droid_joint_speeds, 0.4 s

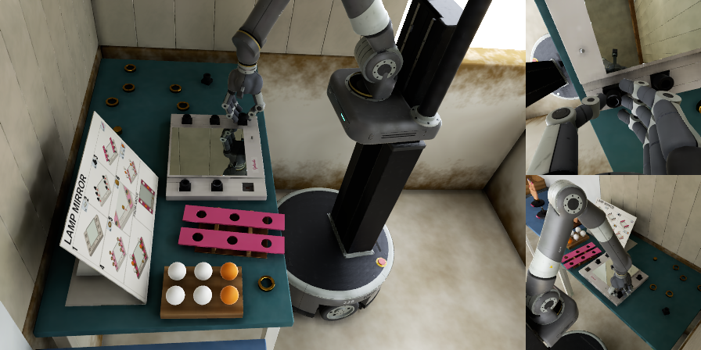R joints 5 27 -17 132 18 29 -25, 421 -128 903, 0 4 -100, 90 -44 -2, 22, tips 0 -23 176, 30 18 178, 0 22 179, -30 20 178. Torso joints 812. Base. Camera 731 1059 1923, -23 -64 -73, -97 22 11

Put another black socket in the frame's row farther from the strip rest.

[-0.16, -0.05, -0.03, 0.17, 0.10, -0.38, 0.20, 0.84, 0.000, -0.022, 0.006, 0.000, 0.009, 0.002, 0.000, 0.020, 0.003, 0.000, 0.005, 0.000, 0.000, 0.000, 0.000, 0.000]
